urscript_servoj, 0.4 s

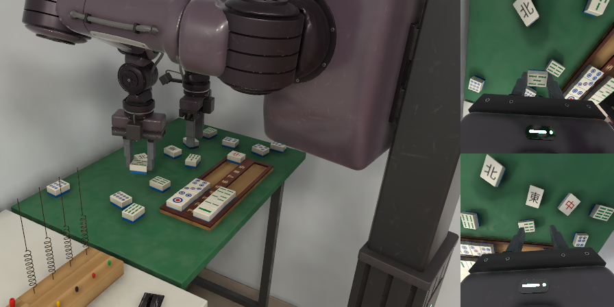R joints 107 23 -133 95 -53 13 -42, 494 -140 67, 0 0 -100, 37 -93 0, 52. L joints 93 17 -112 88 -69 3 102, 485 56 66, 0 0 -100, -85 -52 0, 39. Torso joints 743. Base. Camera -237 686 568, 53 -72 -44, -78 -62 6
servoj([1.8693, 0.4030, -2.3174, 1.6581, -0.9259, 0.2211, -0.7255]) # right
rq_move(135) # right
servoj([1.6224, 0.3030, -1.9499, 1.5321, -1.2094, 0.0556, 1.7802]) # left
rq_move(165) # left
set_torso([0.743])
set_base([0.000, 0.000, 0.0000])

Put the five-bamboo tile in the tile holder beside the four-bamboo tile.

servoj([1.8344, 0.4002, -2.4017, 1.4432, -0.8727, 0.3197, -1.6436]) # right
servoj([1.6207, 0.1774, -1.9311, 1.7499, -1.2186, -0.0211, 1.9122]) # left
rq_move(186) # left
set_base([0.000, 0.000, 0.0003])
